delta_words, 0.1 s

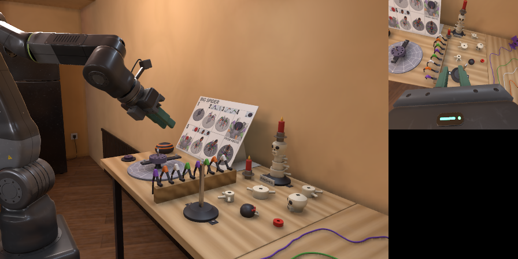R -73 160 788, 61 65 45, 71 -20 -68, 24. Base. Camera 427, 0 22 98, 100 -2 0

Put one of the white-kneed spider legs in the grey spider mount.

R right 16 down 4 away 22 tipnear 15 ccw 13 tipright 5 B500500500
